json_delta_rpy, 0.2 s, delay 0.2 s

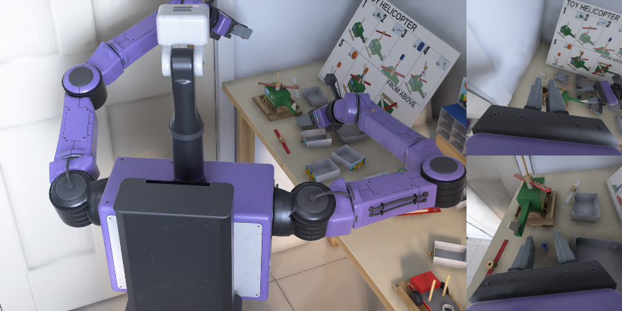R 581 -248 21, 60 55 -58, 67 -74 0, 40. L 690 -64 222, 51 -67 -54, -80 -60 0, 14. Base. Camera -968 -177 1074, 79 7 -61, 8 -100 0

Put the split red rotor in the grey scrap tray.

{"right": {"position": {"x": 6.8, "y": -11.1, "z": 26.5}, "rotation": {"roll": 0.0, "pitch": 0.0, "yaw": 0.5}}, "left": {"grip": 0.00}}
